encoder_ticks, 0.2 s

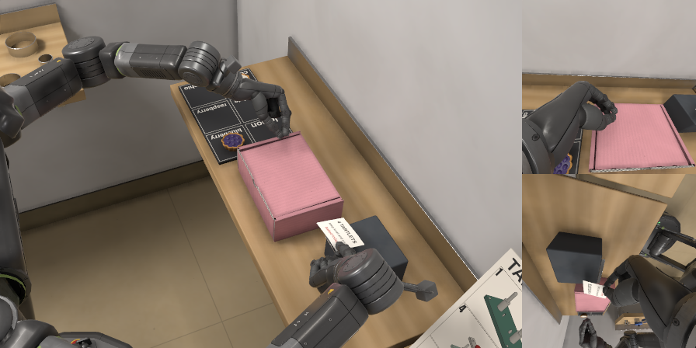R joints 103 50 -82 69 -56 81 -39, 622 -226 122, 37 90 -25, -33 -13 -93, 0, tips 15 43 122, 17 52 123, 6 45 63, -10 42 56, -22 41 51. L joints 90 39 -67 93 62 -58 83, 652 90 123, 16 -65 -75, -97 -24 0, 0, tips 15 -41 124, 24 -50 125, 7 -50 125, -10 -41 61, -21 -40 55. Torso joints 185. Base. Camera 252 -736 985, 27 62 -74, 92 -39 1
3215,2614,1110,2834,1409,2967,1601,0,15,43,122,17,52,123,6,45,63,-10,42,56,-22,41,51,3077,2497,1280,3108,2749,1387,2990,0,15,-41,124,24,-50,125,7,-50,125,-10,-41,61,-21,-40,55,185,0,0,2048

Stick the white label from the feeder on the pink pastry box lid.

3214,2614,1110,2834,1410,2967,1600,0,21,68,109,22,26,108,6,45,63,-11,43,56,-21,41,51,3077,2497,1280,3108,2749,1387,2990,0,15,-45,124,23,-48,125,6,-48,124,-10,-41,61,-21,-40,55,185,0,0,2048
